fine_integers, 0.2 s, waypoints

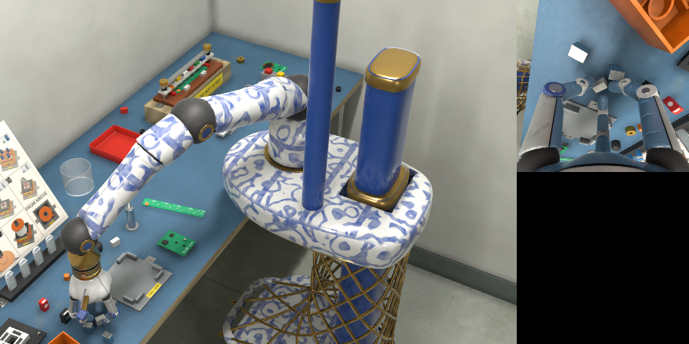R 260 575 26, 0 0 -100, 100 0 0, 24, tips 0 -22 147, 12 11 144, -19 11 147. Base. Camera -530 1264 1275, 37 -67 -64, -87 -49 0
25979,57482,2601,-22176,-22248,-34,2433,0,-2217,14662,1186,1118,14399,-1904,1106,14659,0,0,0

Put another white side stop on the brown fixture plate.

25898,57592,2199,-22159,-22277,49,2286,0,-1717,14662,1486,818,14699,-1504,806,14659,11,23,5
